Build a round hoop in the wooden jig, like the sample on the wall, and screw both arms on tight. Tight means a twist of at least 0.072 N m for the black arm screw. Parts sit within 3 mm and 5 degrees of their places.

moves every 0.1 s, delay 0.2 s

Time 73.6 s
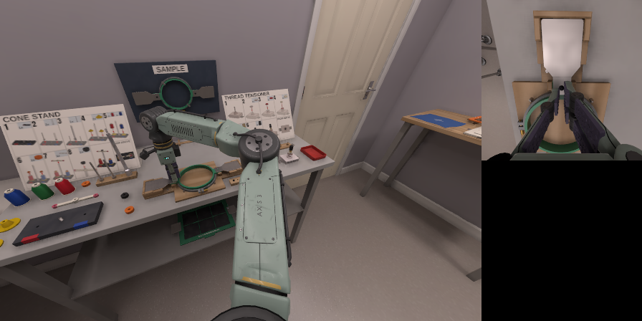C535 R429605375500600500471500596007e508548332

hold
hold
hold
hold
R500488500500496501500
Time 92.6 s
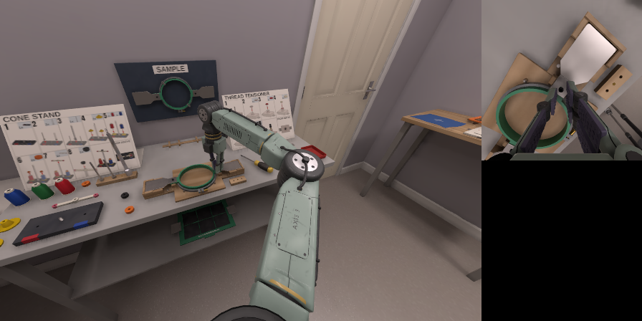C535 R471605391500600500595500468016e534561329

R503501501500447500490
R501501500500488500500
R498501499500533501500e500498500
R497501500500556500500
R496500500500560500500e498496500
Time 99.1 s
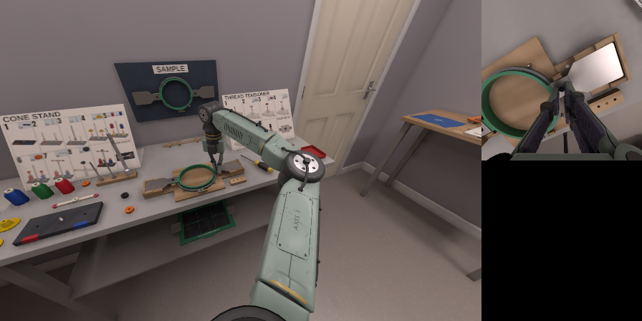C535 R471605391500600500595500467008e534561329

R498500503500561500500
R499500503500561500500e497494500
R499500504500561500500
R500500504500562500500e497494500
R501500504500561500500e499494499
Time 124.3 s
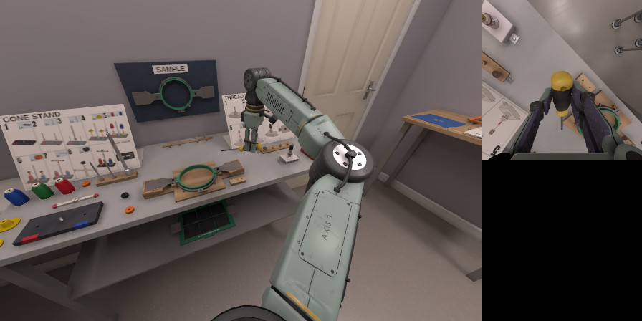C535 R510581396495600504455501411032e548547317

R530545510509516512500e536537474
R523547508507508508500e525535481
R513540505504502504500
R507530502
R503521500
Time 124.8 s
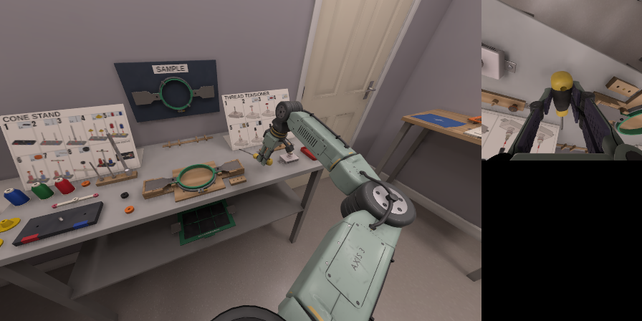C535 R525602401477595523430500429032e567565305

R501515500500500500512
R500507500
R500503500
hold
hold
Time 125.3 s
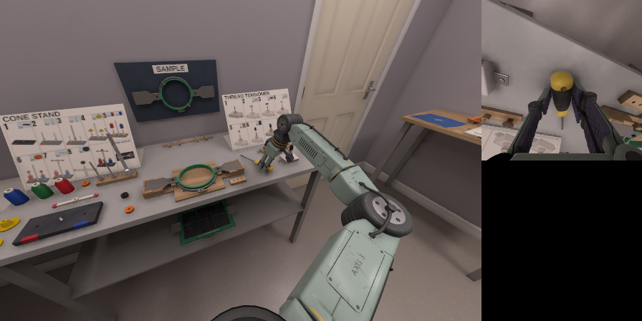C535 R526610402476594523430500428043e569572304

hold
R500489500
R500478500
R500468499e497482502
R501464497e497478501
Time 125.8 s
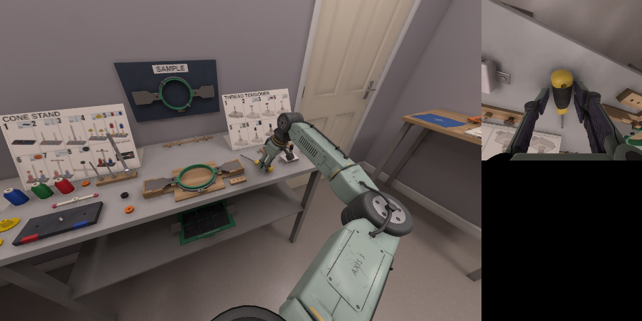C535 R526608402476594523430500428044e569571304

R504462490e502477493
R508464482500500500516
R511466476
R510472474
R509478477
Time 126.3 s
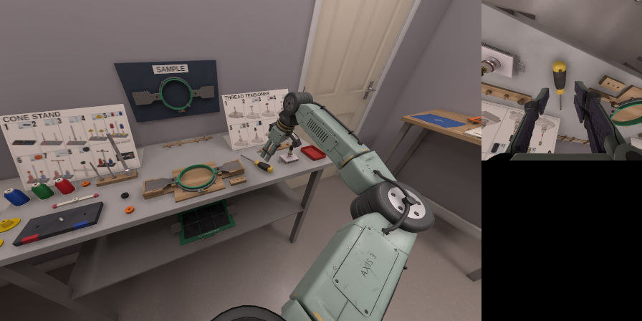C535 R529588395476594524430500429049e571560300

R506485484
R503492492
R501498498
hold
hold
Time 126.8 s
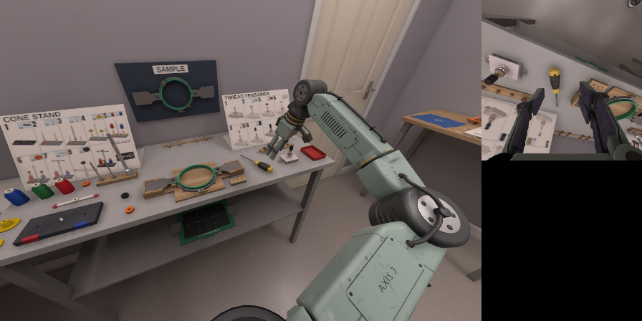C535 R532581388476594524430500429060e574558295

hold
hold
hold
hold
hold
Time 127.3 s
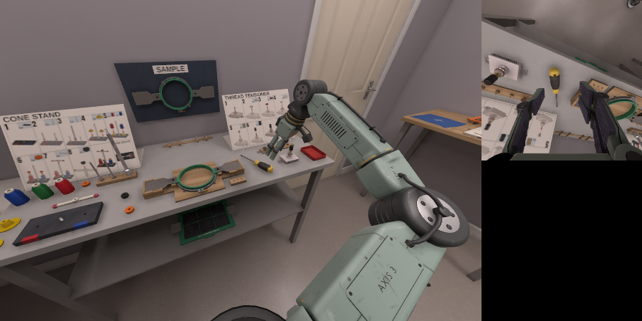C535 R532581388476594523430500428060e574558295

hold
hold
hold
hold
hold
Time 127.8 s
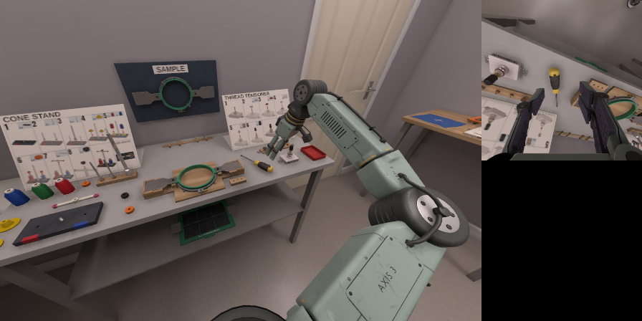C535 R532581388476594523430500428060e574558295

done
